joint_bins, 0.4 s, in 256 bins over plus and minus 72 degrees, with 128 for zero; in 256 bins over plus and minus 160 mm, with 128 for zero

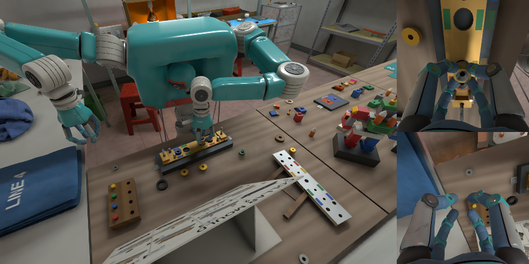R joints 126 104 -121 135 105 -78 8, 308 -376 184, 0 0 -100, 78 63 0, 24, tips 0 -18 123, 19 0 123, 0 19 123, -19 0 123. L joints 82 21 -75 111 -101 90 -19, 313 -7 66, 1 -1 -100, -56 -83 1, 19, tips 0 15 123, 16 0 123, 0 -17 123, -16 0 122. Torso joints 383. Base. Camera 804 -151 576, -71 19 -68, 29 96 -3

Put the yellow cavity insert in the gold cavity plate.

128 128 128 128 128 128 128 50 128 128 128 128 128 128 128 128 128 128 128 128 125 128 125 128 124 125 127 9 128 128 128 128 128 128 128 128 128 128 128 128 128 128 128 128
